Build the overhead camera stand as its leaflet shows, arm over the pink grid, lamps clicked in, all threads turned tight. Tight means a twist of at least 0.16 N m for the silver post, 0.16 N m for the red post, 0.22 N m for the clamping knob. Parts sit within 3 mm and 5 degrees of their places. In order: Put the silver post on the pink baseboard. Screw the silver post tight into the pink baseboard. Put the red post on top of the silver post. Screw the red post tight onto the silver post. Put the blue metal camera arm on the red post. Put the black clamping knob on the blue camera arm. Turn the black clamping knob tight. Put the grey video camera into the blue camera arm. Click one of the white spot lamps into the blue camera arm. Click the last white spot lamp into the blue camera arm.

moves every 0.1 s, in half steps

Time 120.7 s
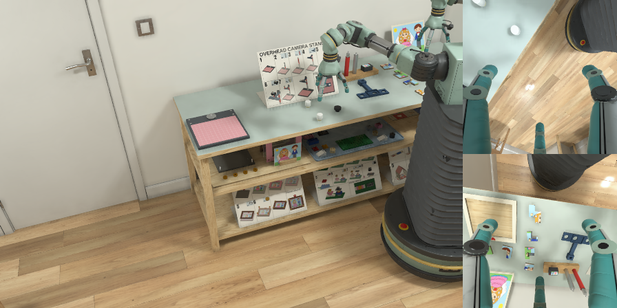C536 R733732773500600500400500509142t500418647i571541647m429541647e799683751 L590740685500600500600500491142t500582647i571459647m429459647e627697741

R503498497 L503496497
E492500
E473498
L501498499 E444497
E411495
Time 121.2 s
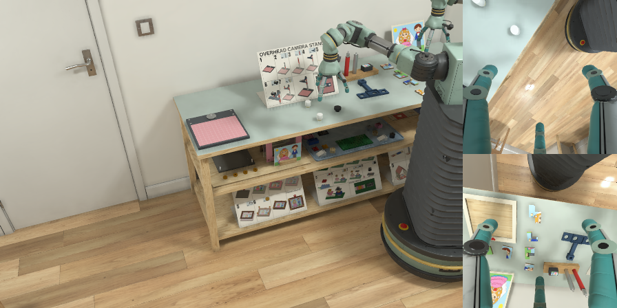C536 R733732772500600500400500509142t500418647i571541647m429541647e799683751 L590740685500600500600500491142t500582647i571459647m429459647e627697741

E381493
E358492
E343491
E337491
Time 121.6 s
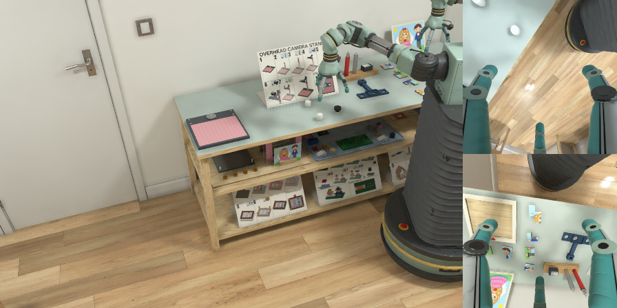C536 R733732772500600500400500509142t500418647i571541647m429541647e799683751 L590740685500600500600500491142t500582647i571459647m429459647e627697741

E340491
E354491
E375492
E404494
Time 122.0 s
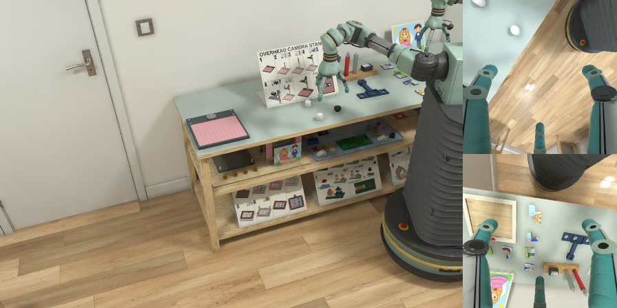C536 R733732772500600500400500509142t500418647i571541647m429541647e799683751 L590740685500600500600500491142t500582647i571459647m429459647e627697741

E439497
hold
hold
hold
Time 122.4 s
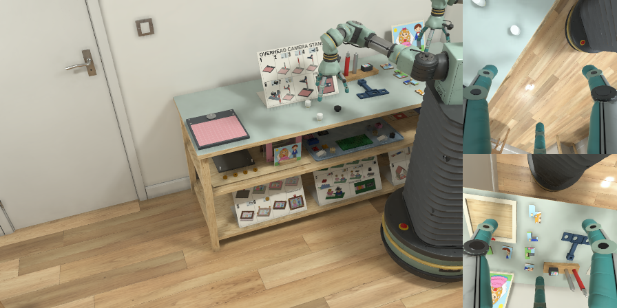C536 R733732772500600500400500509142t500418647i571541647m429541647e799683751 L590740685500600500600500491142t500582647i571459647m429459647e627697741

hold
hold
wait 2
B500503504
B502509513
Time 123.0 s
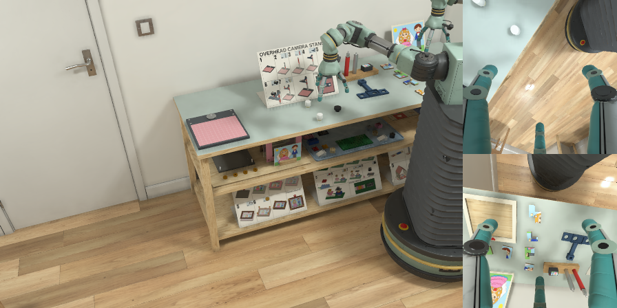C536 R733732772500600500400500509142t500418647i571541647m429541647e799683751 L590740685500600500600500491142t500582647i571459647m429459647e626697741

B503518525
B504527538
B505535549
B506542558
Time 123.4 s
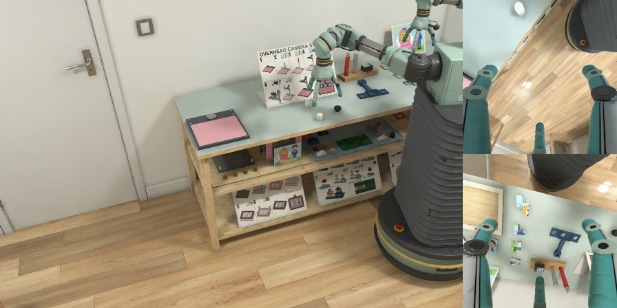C536 R711732774500600500400500499142t500418647i571541647m429541647e779683759 L578740672500600500600500501142t500582647i571459647m429459647e609697732

B506547566
B506552573
B506555578
B506557581
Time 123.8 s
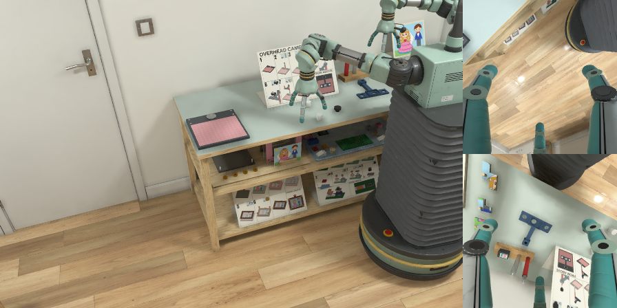C536 R667732769500600500402500478142t500418647i571541647m429541647e737683768 L558740642500600500598500522142t500582647i571459647m429459647e576697706

B506557581
B506557579
R506496498 B506554576
B506550570
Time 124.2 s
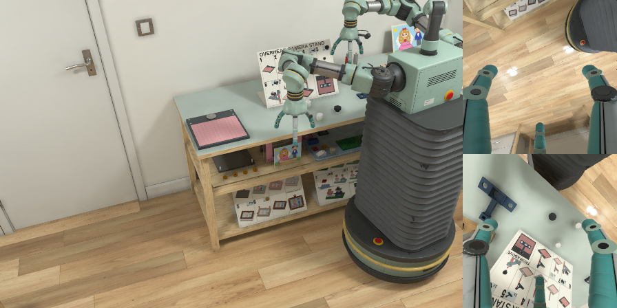C536 R620732753500600500410500456142t500418647i571541647m429541647e689683769 L543741604500600500590500544142t500582647i571459647m429459647e546697671

B505544563
B505538554
B504531544
B503523532
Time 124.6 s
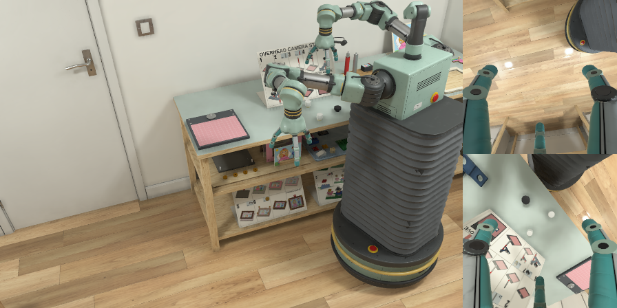C536 R591732735500600500418500442142t500418647i571541647m429541647e656683762 L538741576500600500582500558142t500582647i571459647m429459647e530696643

B502514520
hold
hold
hold
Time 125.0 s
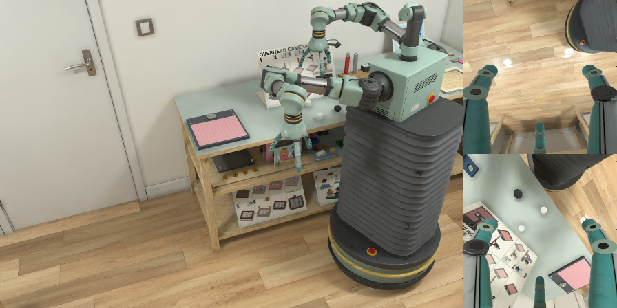C536 R585732731500600500420500439142t500418647i571541647m429541647e649683760 L538740570500600500580500560142t500582647i571459647m429459647e528696637

hold
hold
hold
hold
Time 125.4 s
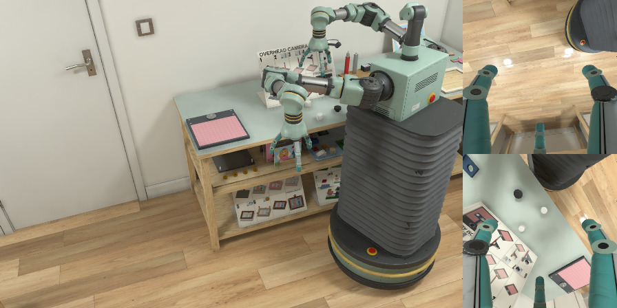C536 R585732731500600500420500439142t500418647i571541647m429541647e648683760 L538740570500600500580500560142t500582647i571459647m429459647e528697636

hold
R508498504500498500500t500501500i499500500m501500500
R517502519500492500500t500509500i492496500m508496500
R530506540500482500500t500512500i490494500m510494500 L502498498
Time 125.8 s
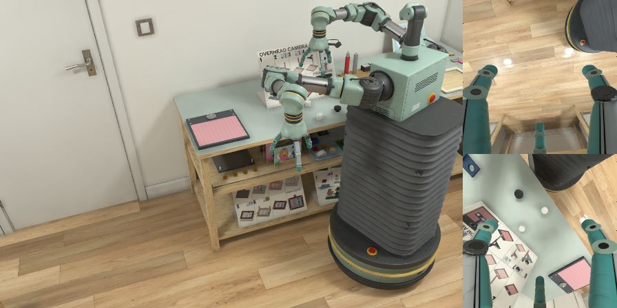C536 R586732732500600500421500438142t500420647i569540647m431540647e649683760 L538740570500600500580500560142t500582647i571459647m429459647e528697637

R548512567500472500500t500511500i491494500m509494500
R561514585500464500500t500508499i491495499m509495499
R569516596500460500500t500506500i491495500m509495500
R571518598500458500500t500505500i491495500m509495500
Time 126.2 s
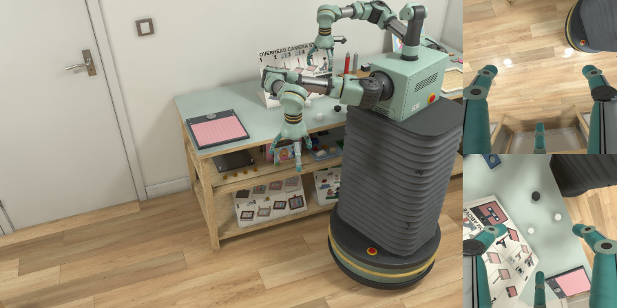C536 R595735746500600500436500423114t500434647i556532647m444532647e662684769 L538740570500600500580500560142t500582647i571459647m429459647e528697636

R569518596500458500500t500506500i490494500m510494500
R569518596500458500500t500507500i490494500m510494500
R569516596500458500500t500508500i490494500m510494500
R569516598500458500500t500508500i490494500m510494500
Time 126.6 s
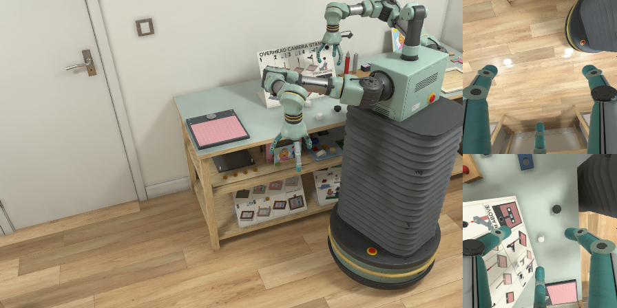C536 R608738764500600500459500409092t500441647i545526647m455526647e677686776 L538740570500600500580500560142t500582647i571459647m429459647e528697636

R569518598500460500500t500508500i490494500m510494500
R569518598500460500500t500508500i490494500m510494500
R571518598502458500500t500508500i489494500m511494500
R571516598502458500500t500511500i491495500m509495500
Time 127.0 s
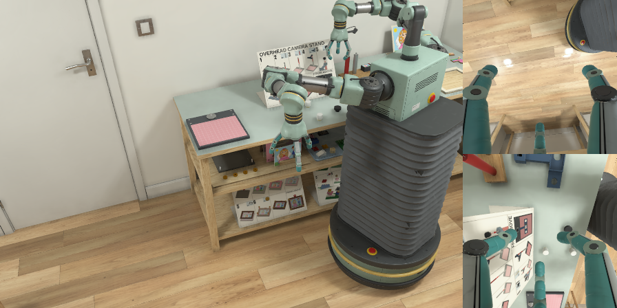C536 R621742782500600500484500401068t500451647i533519647m467519647e691687780 L538740570500600500580500560142t500582647i571459647m429459647e528697636

R569516598502458500500t500512500i495497500m505497500
R569518598500458500500t500512500i497498500m503498500
R569518598500458500500t500505500
R569518598500458500500t500506498i490494497m510494497
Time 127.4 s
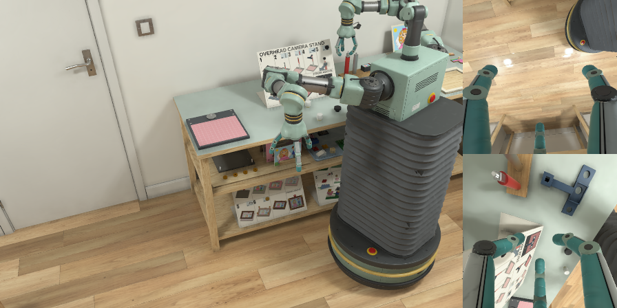C536 R633746800500600500510500401050t500464647i528516647m472516647e701689781 L538740570500600500580500560142t500582647i571459647m429459647e528697636

R569516598502458500500t500504500i499500500m501500500
R569518596502458500500t500506499i493496498m507496498
R571518598502458500500t500513496i487493494m513493494
R569520596500458500500t500501501i503502501m497502501
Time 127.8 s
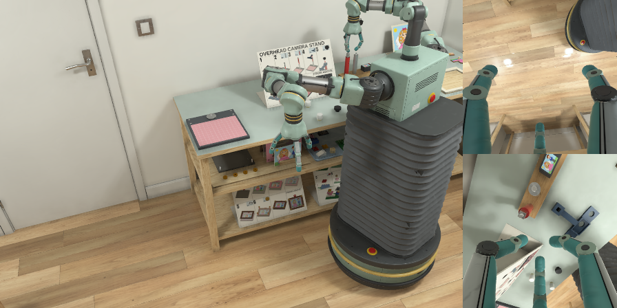C536 R646749818500600500536500407034t500471645i520512645m480512645e707691782 L538740570500600500580500560142t500582647i571459647m429459647e528697636

R567528596500458500500t500498501
R561536586502460500500
R545546563502470500500
R528548536i502501500m498501500
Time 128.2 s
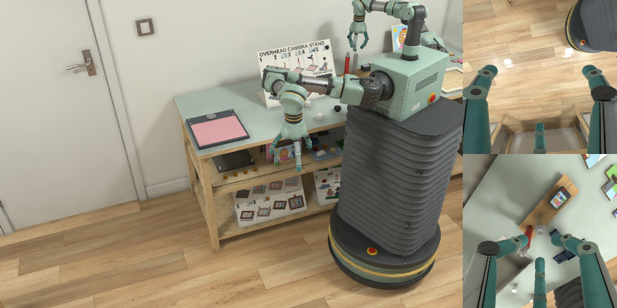C536 R657756834500600499557500418044t500470646i526515647m474515647e706695783 L538740570500600500580500560142t500582647i571459647m429459647e528697636

R511534513
hold
hold
hold
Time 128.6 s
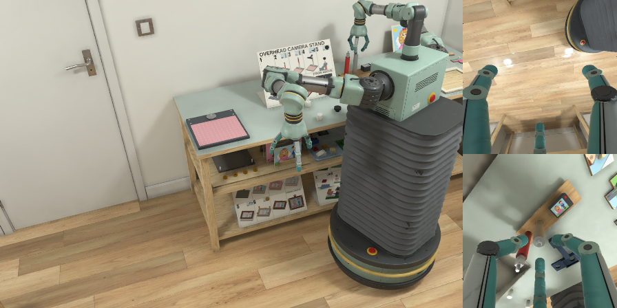C536 R658761836500600500559500419045t500469646i527516647m473516647e706698783 L538740570500600500580500560142t500582647i571459647m429459647e528697636

hold
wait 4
R504496496
hold
hold
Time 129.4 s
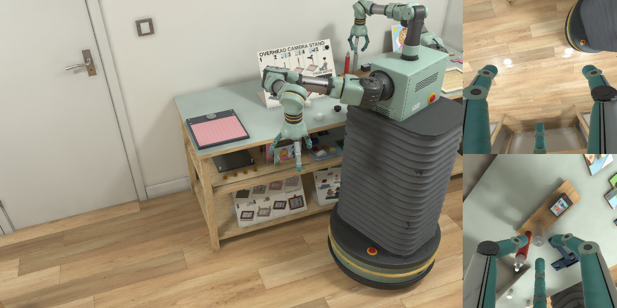C536 R658760835500600500559500419045t500469646i527516647m473516647e706698783 L538740570500600500580500560142t500582647i571459647m429459647e528697636

R502496498
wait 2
R500512498
R498526498
R498540498
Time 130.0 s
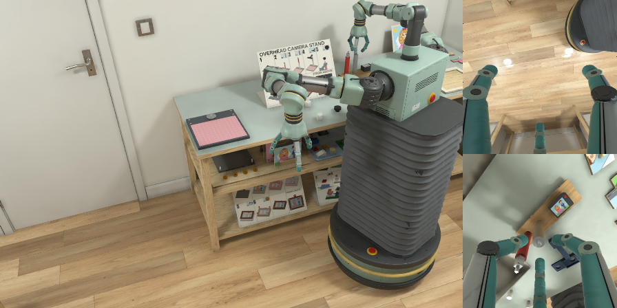C536 R658762835500600500559500419045t500469646i527516647m473516647e706699783 L538740570500600500580500560142t500582647i571459647m429459647e528697636

R498542498
R500542498
R502536498
R502522498
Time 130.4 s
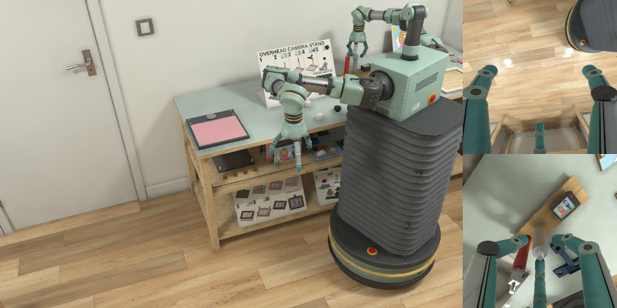C536 R657770835500600500559500419045t500469646i527516647m473516647e706703784 L538740570500600500580500560142t500582647i571459647m429459647e528697636

hold
hold
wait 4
Rt500504500i496497500m504497500
hold
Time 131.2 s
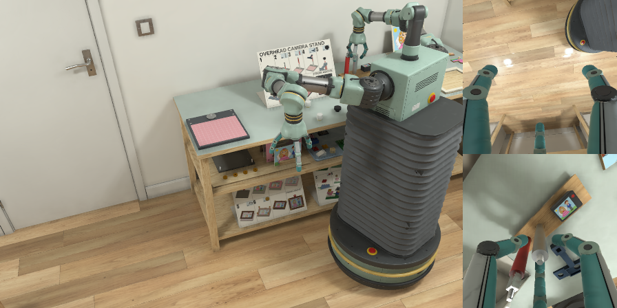C536 R657772835500600500559500419044t500470646i526515647m474515647e706704784 L538740570500600500580500560142t500582647i571459647m429459647e528697636

Rt500504500
Rt500504500i496498500m504498500
Rt500504500i496498500m504498500
Rt500504500i496498500m504498500
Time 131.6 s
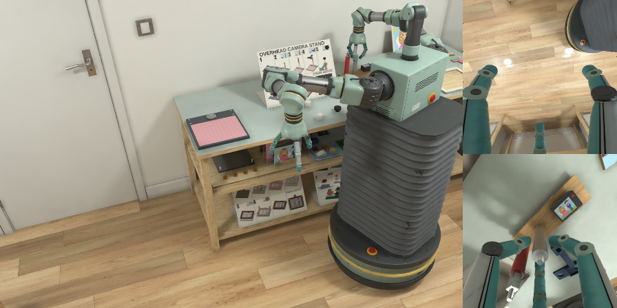C536 R657772835500600500559500419033t500475646i521512647m479512647e706704784 L538740570500600500580500560142t500582647i571459647m429459647e528697636

Rt500504500i496498500m504498500
Rt500504500i496498500m504498500
Rt500504500i496498500m504498500
Rt500504500i496497500m504497500
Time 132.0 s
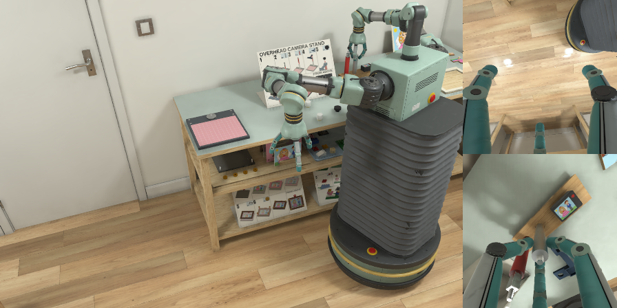C536 R657772835500600500559500419024t500480646i517510647m483510647e706704784 L538740570500600500580500560142t500582647i571459647m429459647e528697636

Rt500504500i496497500m501500500
Rt500504498i494497497m506496497
Rt500512494i483490490m518490490
Rt500520489i474485482m527484482
R502488498t500516492i479488487m522488487
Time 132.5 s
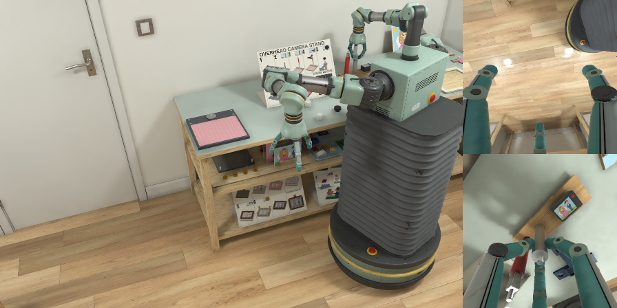C536 R657772835500600500559500419019t500482646i515508646m485509646e706704784 L538740570500600500580500560142t500582647i571459647m429459647e528697636

R502472498i479489487m521488487
R502456498500496502500m521488486
R502446498500492502500t500517491i478489486m522487486
R503438486500472500500t500518490i477488484m524487484
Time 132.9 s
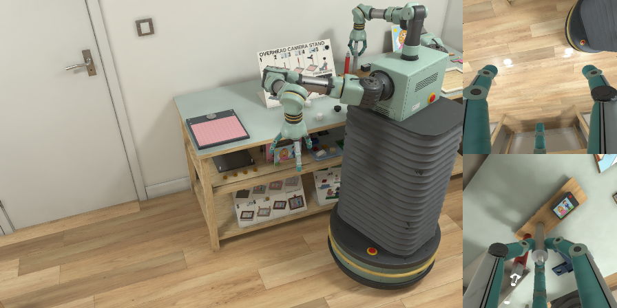C536 R658766835500600500561500421019t500482646i515508646m485509646e706701784 L538740570500600500580500560142t500582647i571459647m429459647e528697636

R504428466502444500500t500520489i474486482m526485482
R505428438502414500500t500522487i472485479m528484479
R509436414500398500500i472485480
R512448396500390500500
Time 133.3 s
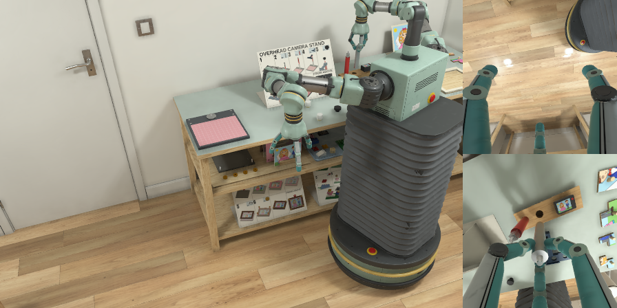C536 R658754826500600501590501456018t500483645i515508646m485509646e714693782 L538740570500600500580500560142t500582647i571459647m429459647e528697636

R512458390498388500500
R510464388498390500500
R510466392498392500500
R509468404500414500500
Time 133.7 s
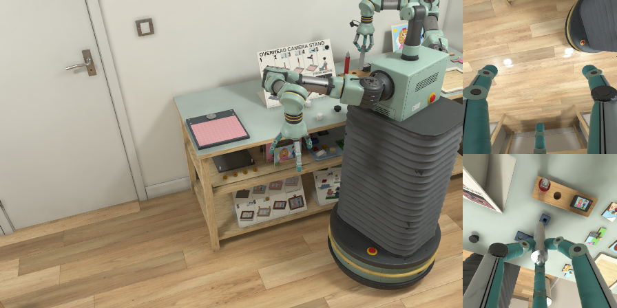C536 R659747806500600501597500524018t500483645i515508646m485509646e725687778 L538740570500600500580500560142t500582647i571459647m429459647e528697636

R508472422500450500500
R505480448
R501490474
hold
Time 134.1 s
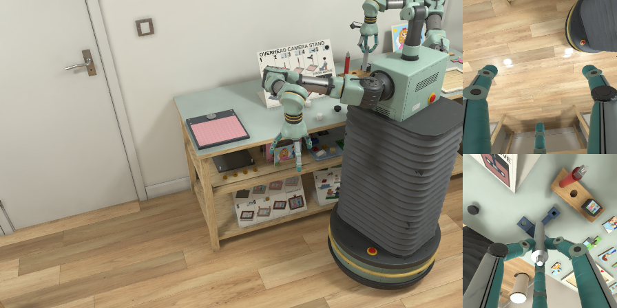C536 R660744795500600501589500545018t500483645i515508646m485509646e728685776 L538740570500600500580500560142t500582647i571459647m429459647e528697636

R502498498498500500500
hold
hold
hold
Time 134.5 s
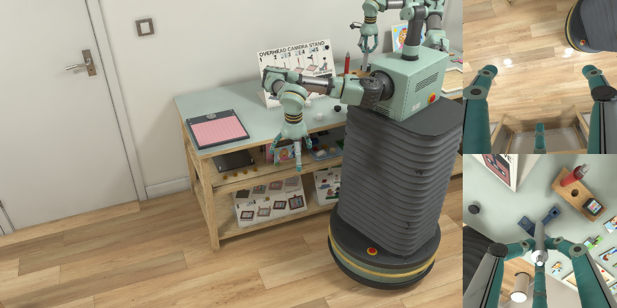C536 R660744795500600500589500545018t500483645i515508646m485509646e728685776 L538740570500600500580500560142t500582647i571459647m429459647e528697636

B501503505
B505511518
B511521536
B516531552
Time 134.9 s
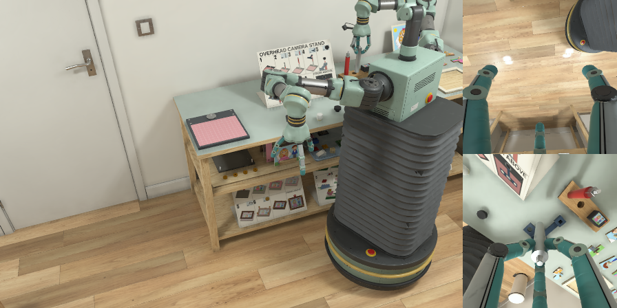C536 R645744794499600500586501551018t500483645i515508646m485509646e717685779 L539739560500600500575501566142t500582647i571459647m429459647e524697629

B518537562
B519539564
B517536560
B514530549
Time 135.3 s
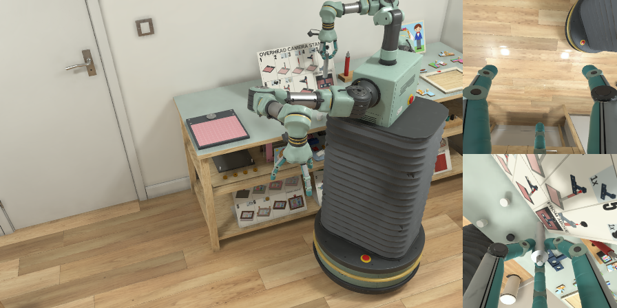C536 R601744782500600500575500566018t500483645i515508646m485509646e677685782 L538741534501600500562499578142t500582647i571459647m429459647e514697599

B509520533
B505509516
B506506514
B512512527
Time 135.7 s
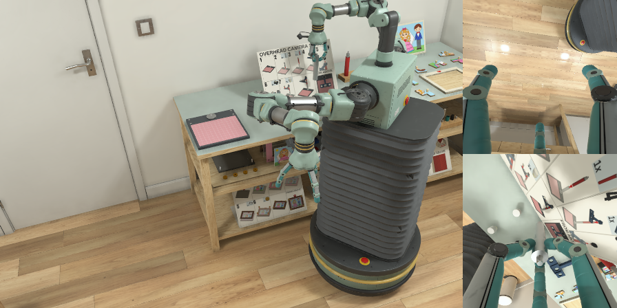C536 R590744779499600500571501570018t500483645i515508646m485509646e662685781 L543739527500600500557500582142t500582647i571459647m429459647e511696588

B520521545
B525527558
B528531565
B528530564
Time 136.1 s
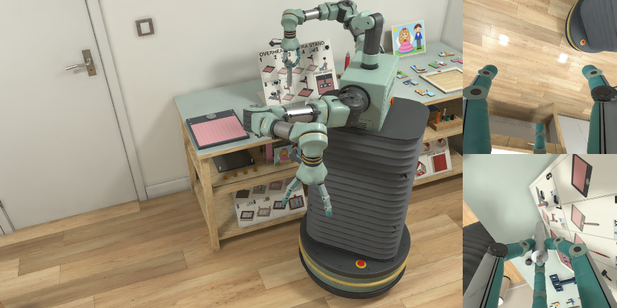C536 R550744764500600500558500581018t500483645i515508646m485509646e626685779 L546741508501600500543500590142t500582647i571459647m429459647e508698566

B524526555
B517519541
B509510523
B506504513
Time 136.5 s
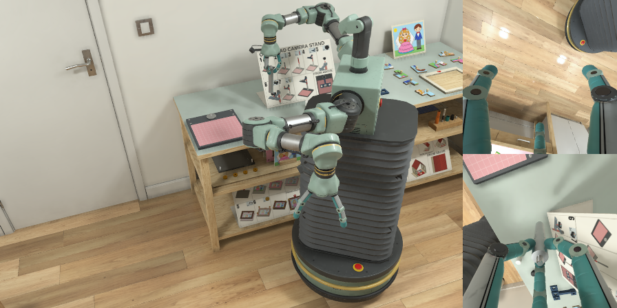C536 R530743752500600500550500587018t500483645i515508646m485509646e599685775 L553741497500600500533500594142t500582647i571459647m429459647e508697547

Rt500521488i472486480 B511506519
B521512537
B530517553
B536521562
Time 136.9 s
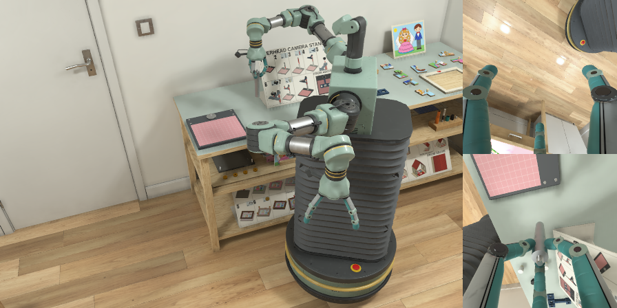C536 R507744740499600499539501592018t500483645i514509646m485509646e576685771 L559740490500600500522500598142t500582647i571459647m429459647e508697536

B537522564
B533520559
B526516547
B517510530
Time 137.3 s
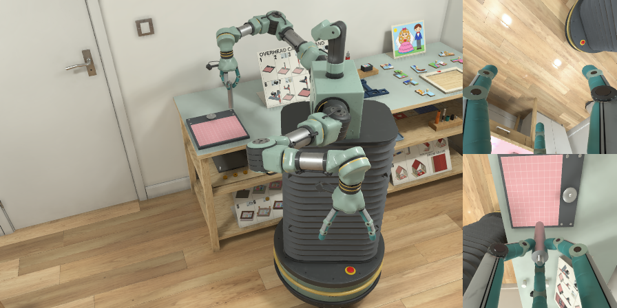C536 R477744718500600500524500597018t500483645i514508646m485509646e539685759 L567741478500600500507500600142t500582647i571459647m429459647e511697515

B507504513
hold
hold
hold
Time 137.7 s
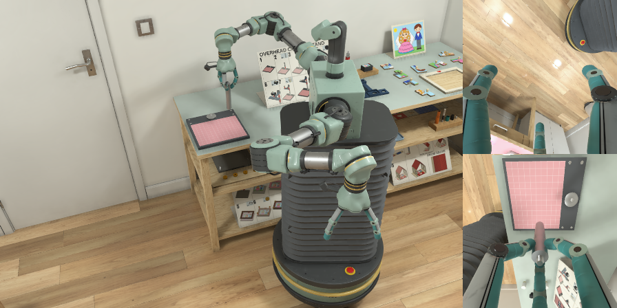C536 R477744717499600500523501597018t500483645i514509646m485509646e535685757 L570740478500600500505500600142t500582647i571459647m429459647e512697513

hold
hold
hold
hold
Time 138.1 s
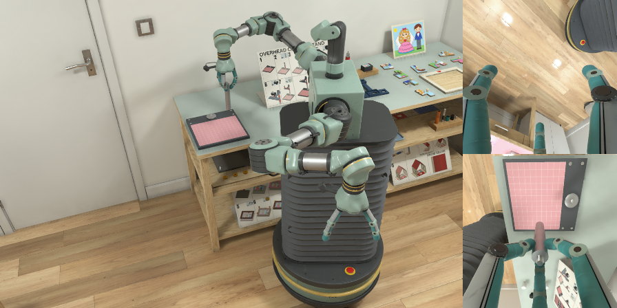C536 R476744716500600500523500597018t500483645i514509646m485509646e534685757 L569740478500600500506500600142t500582647i571459647m429459647e511697513

hold
hold
hold
R490502513500484500500
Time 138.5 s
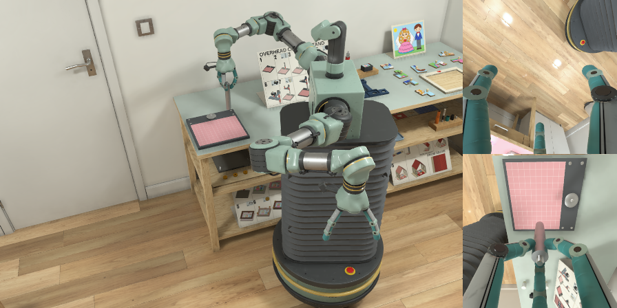C536 R476744717500600500523500597018t500483645i514509646m485509646e535685757 L569740478500600500506500600142t500582647i571459647m429459647e512697513

R473508528500464500500
R452516549500436500500
R434524562500416500500
R424530575500402500500
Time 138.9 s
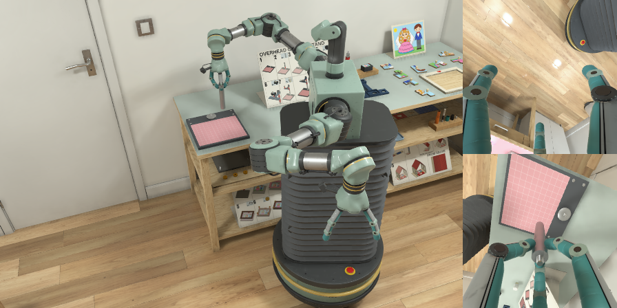C536 R467748726501600499482501598018t500483645i514508646m485509646e532686755 L569740478500600500506500600142t500582647i571459647m429459647e511697513

R421532578501396502500m529483478
R426538574501396502500
R432544566501402502500
R453550548501432502500
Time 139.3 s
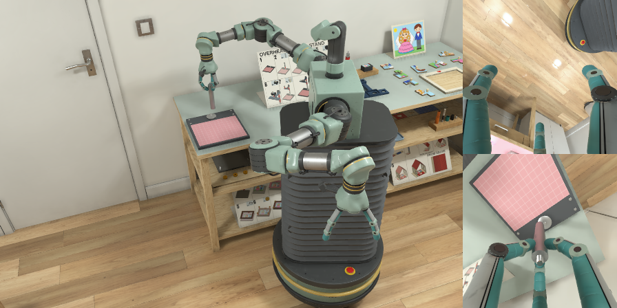C536 R453755739501600500427501569018t500483645i514508646m485509646e524690750 L569740478500600500506500600142t500582647i571459647m429459647e512697513

R475548527500464503500
R494532509
hold
R503498500
